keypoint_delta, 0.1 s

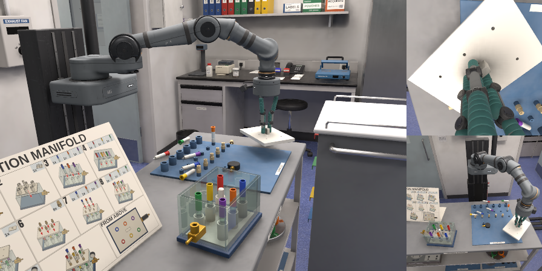R 230 414 1313, 0 100 0, 37 0 -93, 15. Base. Camera 509, -1 31 95, 100 3 0

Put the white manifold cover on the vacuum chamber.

R499499500504500494499500506 B500495500
